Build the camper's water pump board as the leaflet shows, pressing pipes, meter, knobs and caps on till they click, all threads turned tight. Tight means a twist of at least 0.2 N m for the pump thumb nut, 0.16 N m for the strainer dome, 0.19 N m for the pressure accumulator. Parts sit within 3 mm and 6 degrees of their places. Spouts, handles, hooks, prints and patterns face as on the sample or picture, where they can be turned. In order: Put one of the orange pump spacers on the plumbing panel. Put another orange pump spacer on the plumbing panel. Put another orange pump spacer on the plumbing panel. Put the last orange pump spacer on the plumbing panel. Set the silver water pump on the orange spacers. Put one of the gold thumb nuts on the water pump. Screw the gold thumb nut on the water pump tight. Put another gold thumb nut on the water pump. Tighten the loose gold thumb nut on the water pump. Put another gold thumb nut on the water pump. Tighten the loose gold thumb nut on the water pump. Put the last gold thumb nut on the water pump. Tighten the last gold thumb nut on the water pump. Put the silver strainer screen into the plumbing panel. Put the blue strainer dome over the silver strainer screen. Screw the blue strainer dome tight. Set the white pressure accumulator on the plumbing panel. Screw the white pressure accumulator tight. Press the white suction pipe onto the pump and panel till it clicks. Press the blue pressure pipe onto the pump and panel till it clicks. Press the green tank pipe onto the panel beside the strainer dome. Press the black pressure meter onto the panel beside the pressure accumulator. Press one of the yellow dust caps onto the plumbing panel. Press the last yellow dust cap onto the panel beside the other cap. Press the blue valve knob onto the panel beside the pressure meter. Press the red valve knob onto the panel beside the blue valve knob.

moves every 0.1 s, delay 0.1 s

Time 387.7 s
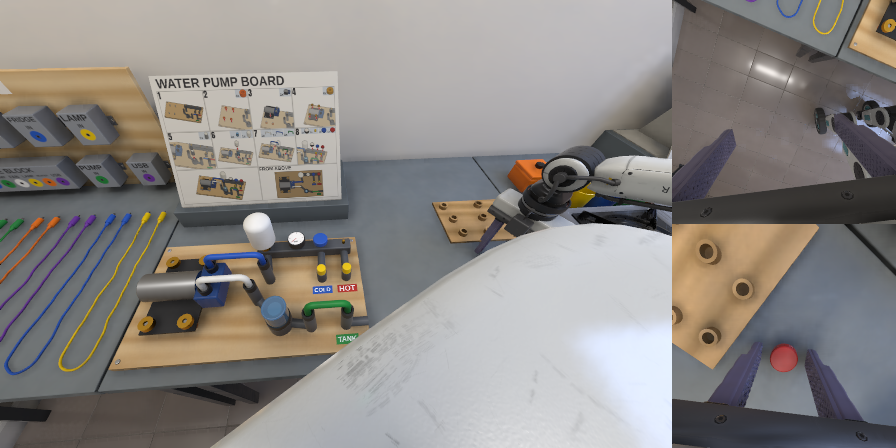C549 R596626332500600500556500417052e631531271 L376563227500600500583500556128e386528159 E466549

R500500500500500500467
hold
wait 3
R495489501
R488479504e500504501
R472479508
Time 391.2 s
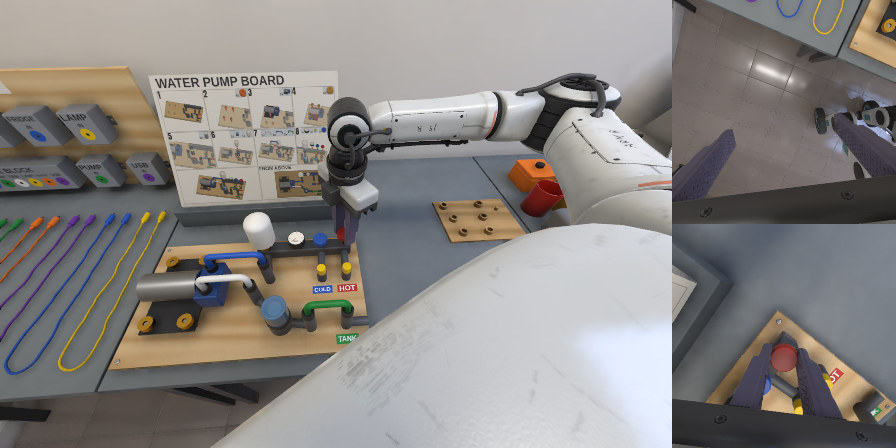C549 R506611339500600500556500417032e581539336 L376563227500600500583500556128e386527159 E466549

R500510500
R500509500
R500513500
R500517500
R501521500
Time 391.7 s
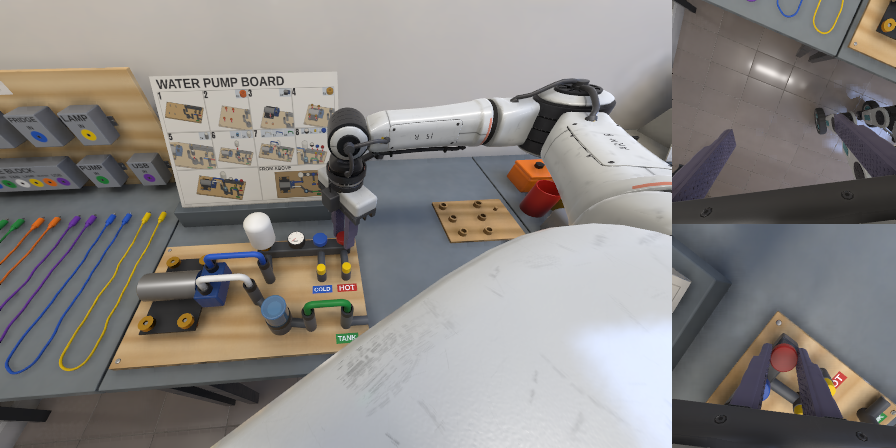C549 R506614339500600501556501417032e580540336 L376563227500600500583500556128e385528160 E466549

R501523500
hold
R501524500
hold
hold
R501517500
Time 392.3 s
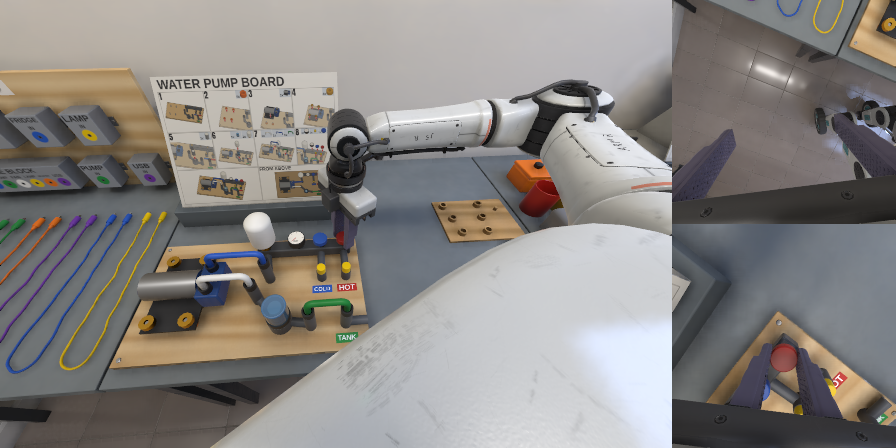C549 R505614340500600501556501417032e580541337 L376563227500600501583500556128e385528160 E466549

R501511500
R500505500
R500500500
R500498500
hold
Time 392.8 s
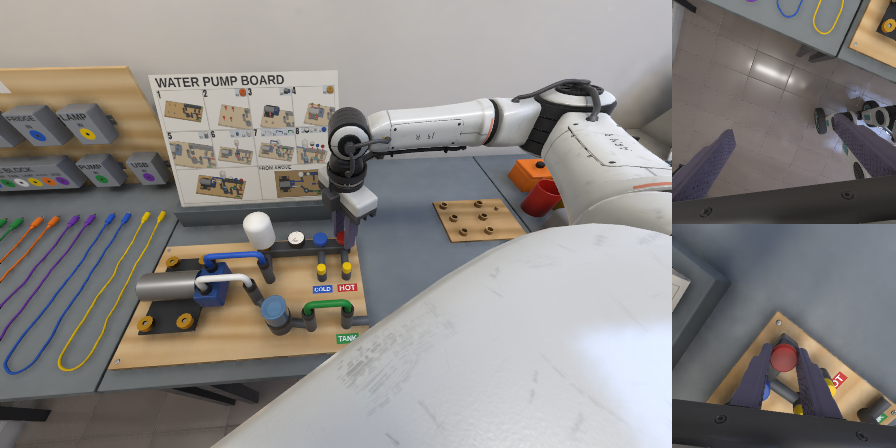C549 R506614339500600501556500417032e581540335 L376562227500600500583500556128e385527159 E466549

hold
R500498500499500500510
R500498500499500500509
hold
hold
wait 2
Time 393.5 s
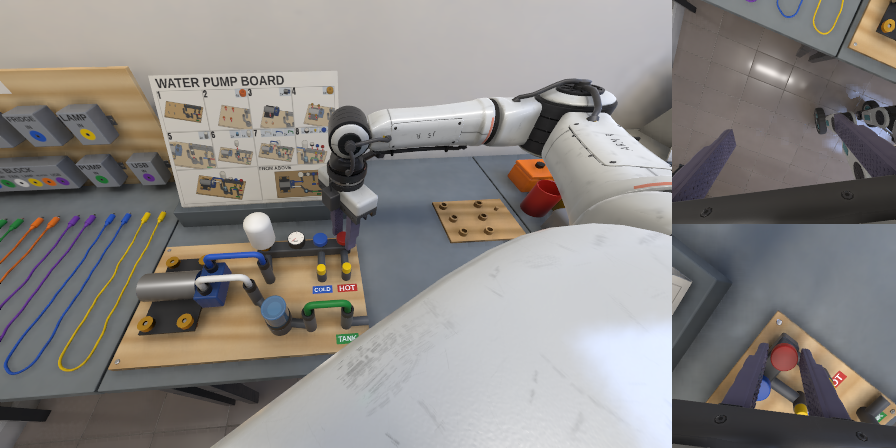C549 R506613339500600500556500417041e581540335 L376563227500600500583500556128e385527159 E466549

R501500500
R501491500
R504480500500500500519
R514470500e515486495
R526465500e524485491
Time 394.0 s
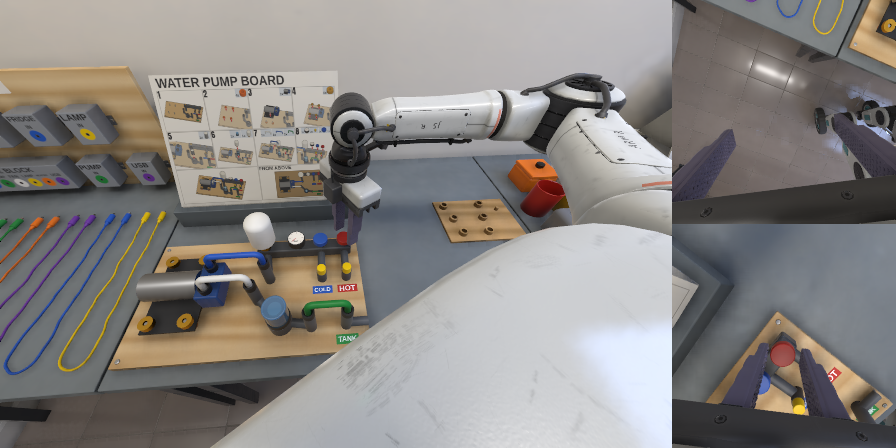C549 R508607339500600500556500417041e582539335 L376563227500600500583500556128e386527159 E466549

R536464501e533487483
R542465501
R543466501
R542469501
R534477501
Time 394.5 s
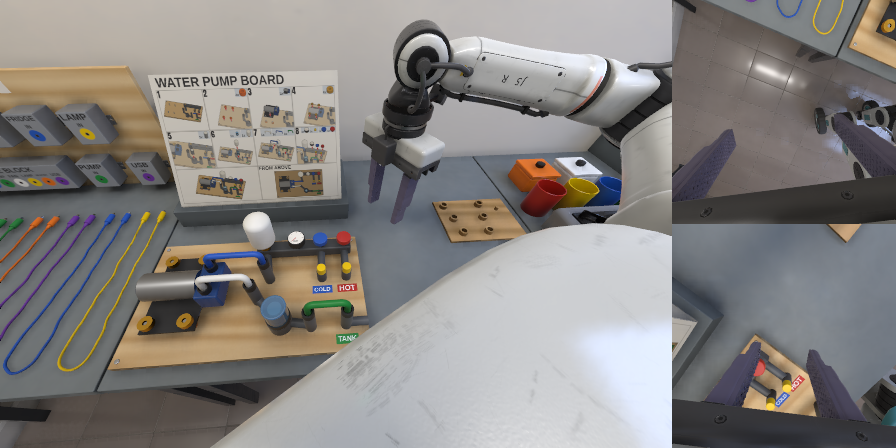C549 R528587339499600500556501417060e600532325 L376562227500600500583500556128e385527159 E466549

R523486501
R511494501
R503498501
hold
hold
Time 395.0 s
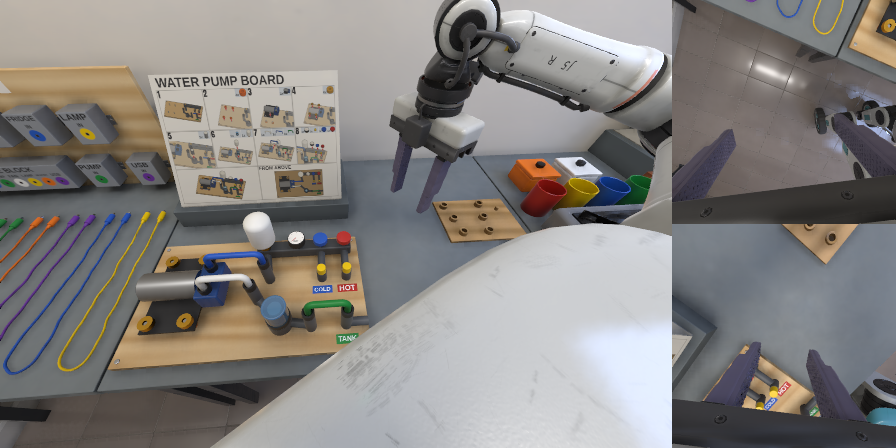C549 R537581340500600500556500417060e607532319 L376562227500600500583500556128e385527159 E466549

hold
hold
hold
hold
hold
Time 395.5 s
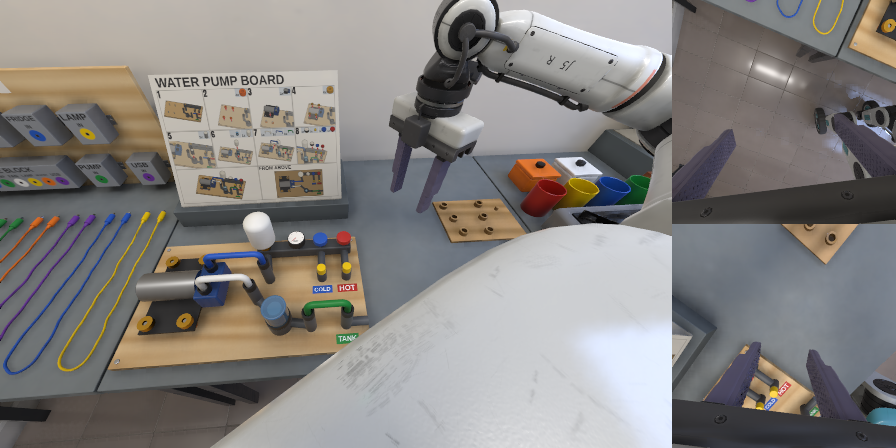C549 R537582340500600500556500417060e607532319 L376562227500600500583500556128e385527159 E466549

hold
hold
hold
hold
hold
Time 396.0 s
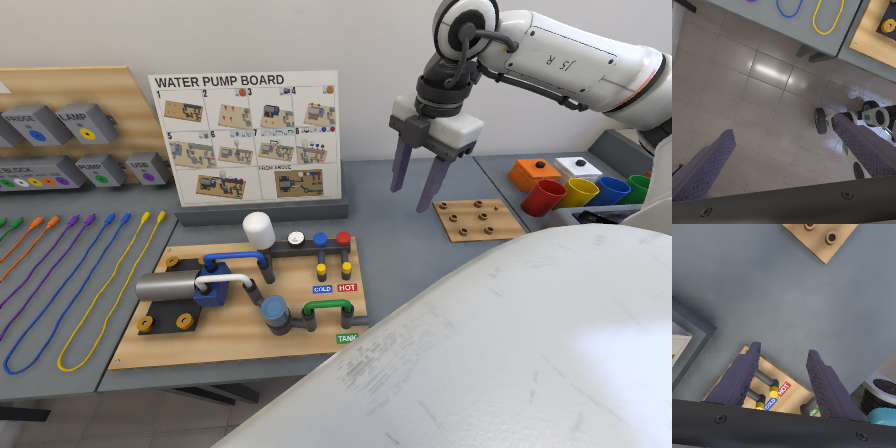C549 R537582340500600500556500417060e607532319 L376562227500600500583500556128e385527159 E466549

done
